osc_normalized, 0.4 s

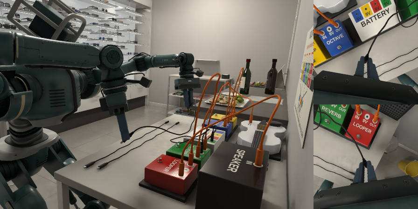R 479 -199 962, 22 5 -97, 45 -89 5, 10. L 566 279 962, 17 -15 -97, -77 -64 -4, 10. Base. Camera 734 -720 1179, -30 93 -22, 95 32 4

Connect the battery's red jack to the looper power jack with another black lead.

[0.069, 0.024, 0.018, 0.120, -0.218, -0.332, 1.00, 0.040, -0.167, 0.022, -0.201, -0.164, 0.315, 1.00, 0.000, 0.000, 0.000]
